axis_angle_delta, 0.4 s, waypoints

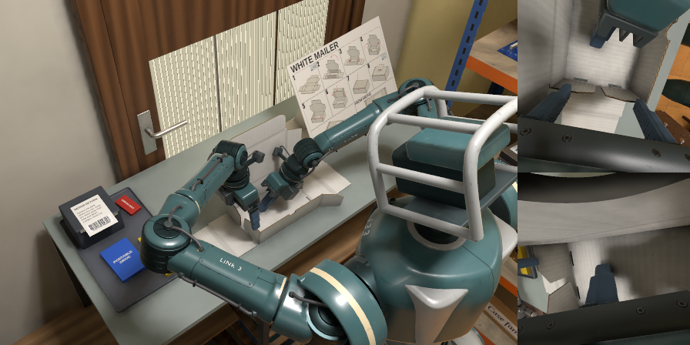R 478 14 17, 22 51 -83, 8 -86 -51, 0. L 456 97 76, -6 -11 -99, -100 3 5, 95. Base. Camera -204 578 1059, 54 -44 -72, -62 -78 1

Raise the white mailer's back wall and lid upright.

right position: -0.1 0.0 -1.6; rotation: -0.74 0.68 0.00 2.1; gripper: 0.0
left position: 0.7 0.0 -1.8; rotation: 0.97 0.16 0.19 4.6; gripper: 6.8
base: 0.0 0.0 0.0
